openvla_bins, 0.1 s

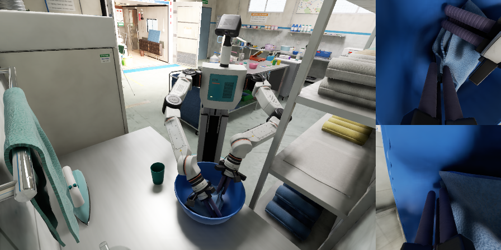R 126 384 763, 53 84 -10, -85 52 -7, 12. L 157 311 850, -33 92 21, -89 -22 -40, 13. Camera 1591, 6 -86 -51

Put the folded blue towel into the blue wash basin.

128 128 128 128 128 128 27 129 127 130 127 131 129 20
